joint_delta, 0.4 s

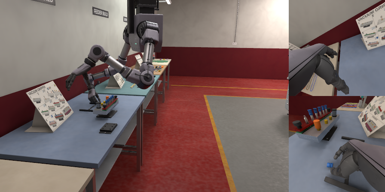R joints 8 27 62 65 -93 -67, 304 -375 32, -52 15 -84, 45 88 -13, 16, tips 15 25 124, 22 68 125, 5 44 74, -11 40 66, -27 38 59. L joints 10 30 120 26 -90 14, 498 375 336, 0 0 -100, -100 0 0, 96, tips 15 12 123, 26 -105 124, 5 -106 125, -16 -106 122, -40 -102 103. Torso joints 689. Base. Camera 557 1730 615, -30 -92 -24, -95 30 1

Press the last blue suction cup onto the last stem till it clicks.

R497490470492521475501t500501500i500500501m500500500r500500500l500500500 Li500500500m500500500 B500500500
